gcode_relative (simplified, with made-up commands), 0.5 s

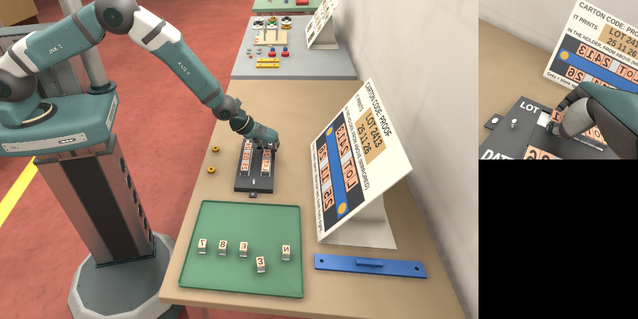R 89 672 36, -26 13 -96, 44 90 0, 10, tips 15 29 125, 15 65 125, 6 44 70. Base. Camera 885 461 671, -77 11 -63, 18 98 -5

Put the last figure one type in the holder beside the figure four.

G91 G1 X0.0 Y0.0 Z0.0 A0.0 B0.0 C0.0 S16.6
M100 (thumb) 0.0 -8.5 1.0
M100 (index) 0.0 5.0 0.5
